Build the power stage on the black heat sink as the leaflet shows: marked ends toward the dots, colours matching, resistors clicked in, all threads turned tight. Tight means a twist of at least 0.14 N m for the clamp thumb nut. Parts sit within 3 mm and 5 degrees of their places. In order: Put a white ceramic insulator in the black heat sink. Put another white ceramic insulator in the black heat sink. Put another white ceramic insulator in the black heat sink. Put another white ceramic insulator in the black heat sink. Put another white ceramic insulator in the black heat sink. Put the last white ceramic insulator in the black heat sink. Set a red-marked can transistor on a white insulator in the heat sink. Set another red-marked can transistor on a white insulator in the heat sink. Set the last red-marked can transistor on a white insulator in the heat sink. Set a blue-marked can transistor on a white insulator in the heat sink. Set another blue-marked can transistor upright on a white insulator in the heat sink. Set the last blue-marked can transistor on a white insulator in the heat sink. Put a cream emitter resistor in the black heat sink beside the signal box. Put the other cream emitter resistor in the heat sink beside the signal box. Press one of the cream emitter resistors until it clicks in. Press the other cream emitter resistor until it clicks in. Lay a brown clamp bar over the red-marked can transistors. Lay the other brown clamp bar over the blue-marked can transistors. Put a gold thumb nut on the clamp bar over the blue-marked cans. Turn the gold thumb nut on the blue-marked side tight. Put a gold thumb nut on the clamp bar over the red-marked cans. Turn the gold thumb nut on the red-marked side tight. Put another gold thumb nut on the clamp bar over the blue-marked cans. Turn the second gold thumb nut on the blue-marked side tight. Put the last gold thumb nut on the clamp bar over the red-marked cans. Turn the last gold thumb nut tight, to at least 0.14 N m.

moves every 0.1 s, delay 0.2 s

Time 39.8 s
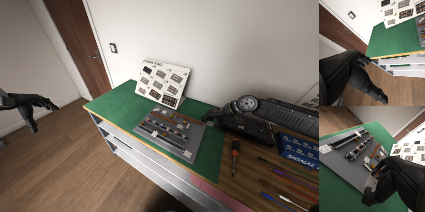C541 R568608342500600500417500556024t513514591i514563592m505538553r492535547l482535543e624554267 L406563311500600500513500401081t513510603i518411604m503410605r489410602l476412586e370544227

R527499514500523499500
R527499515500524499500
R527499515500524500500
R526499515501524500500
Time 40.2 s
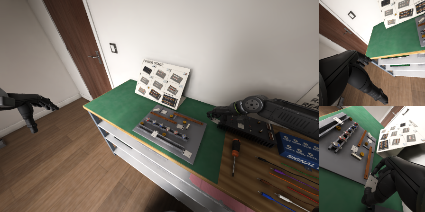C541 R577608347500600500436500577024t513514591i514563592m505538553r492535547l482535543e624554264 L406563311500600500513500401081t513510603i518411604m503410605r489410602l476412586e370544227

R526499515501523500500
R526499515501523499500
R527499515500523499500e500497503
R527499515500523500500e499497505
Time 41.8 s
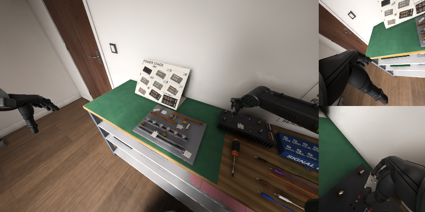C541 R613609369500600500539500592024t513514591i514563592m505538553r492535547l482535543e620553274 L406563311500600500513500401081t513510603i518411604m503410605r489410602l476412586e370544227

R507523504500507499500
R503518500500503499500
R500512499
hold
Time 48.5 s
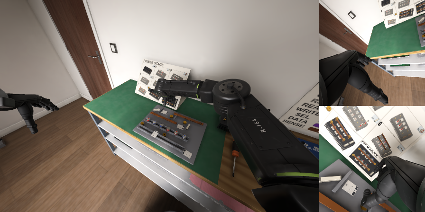C541 R510614389501600500550500587030t513510591i513568592m505536562r492533555l482533550e552550317 L406563311500600500513500401081t513510603i518411604m503410605r489410602l476412586e371544227

R499525500
R501516499
R501509498
R501504499
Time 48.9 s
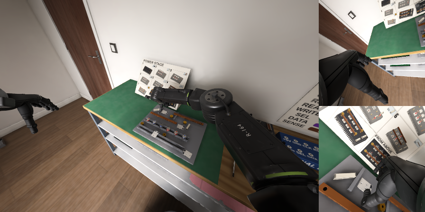C541 R507624389500600500550500587030t513510591i513568592m505536562r492533555l482533550e547557317 L406563311500600500513500401081t513510603i518411604m503410605r489410602l476412586e371544227

hold
hold
hold
hold
hold
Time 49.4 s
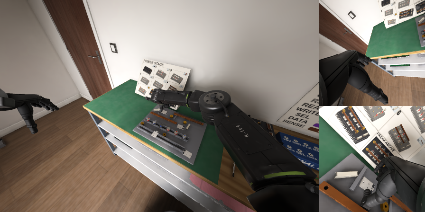C541 R507625389500600500550500587030t513510591i513568592m505536562r492533555l482533550e547558317 L406563311500600500513500401081t513510603i518411604m503410605r489410602l476412586e371544227

hold
R502499498
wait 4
R501500500t500503500i500496500
R501502501
R501506500500499500500i500499500
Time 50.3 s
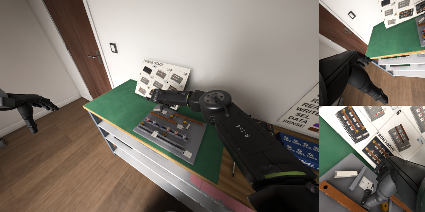C541 R508625389500600500550500587029t513510591i513567592m505536562r492533555l482533550e548557317 L406563311500600500513500401081t513510603i518411604m503410605r489410602l476412586e371544227

R501511499t500507499i500496499m500500499r500501499
R501514499t500502500i500499500m500500501r500500501
R501515499t500503499i501495499m499500500r499500500
R501513499t500498500i500501500m500500501r500500501
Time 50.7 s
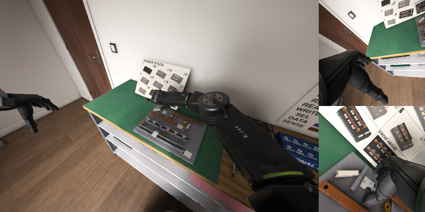C541 R507628389500600500549500587021t513516591i513563591m505536562r492534555l482533550e547560317 L406563311500600500513500401081t513510603i518411604m503410605r489410602l476412586e371544227

R501510499t500499500
hold
hold
hold
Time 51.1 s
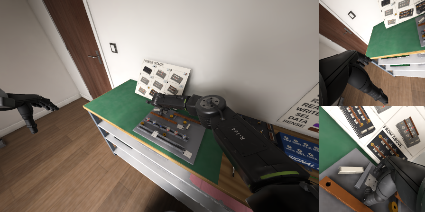C541 R508632390500600500549500587023t513515591i514564591m505536563r492534556l482533550e546562316 L406563311500600500513500401081t513510603i518411604m503410605r489410602l476412586e371544227

hold
R501501499t500502500i500498501
Rt501505500i501495501
hold
Ri501495500
R501501498t500502500i500495500
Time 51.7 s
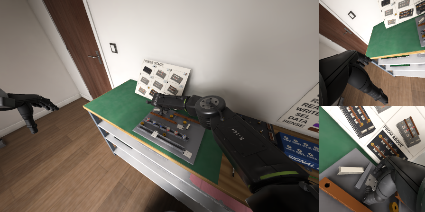C541 R508632390500600500549499587017t514519591i514560591m505536563r492534556l482533550e545562316 L406563311500600500513500401081t513510603i518411604m503410605r489410602l476412586e371544227

Ri500495500
Ri500498500
Rt500500499m500500499r500500499
Rt500503499i500497499m500500498r500500498l500500498
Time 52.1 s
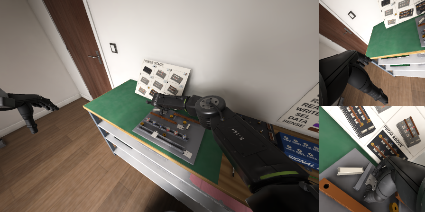C541 R507632390500600500549500587015t514519591i514557591m505536563r492534556l482533550e545562316 L406563311500600500513500401081t513510603i518411604m503410605r489410602l476412586e371544227

Rm500500497r500500497
R501498499t501505499i501495499m500500497l501500498
R502493499t501505498i501494498m500500497r500500498l501501498
R502485499t500506498i501493498m500500497r500500498e502488501
R501474499r500500498l500500498
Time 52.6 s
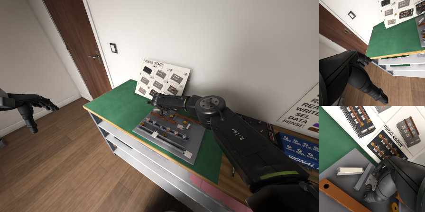C541 R508632390500600500549500587014t514520591i514557592m505536559r492534553l482533547e546562316 L406563311500600500513500401081t513510603i518411604m503410605r489410602l476412586e371544227

R503462498m500500497r500500498l500500498
R505450497500499501500
R515447494500494500500m500500498r500500498l500500498
R530454488500487500500m500500498r499500498l500501498
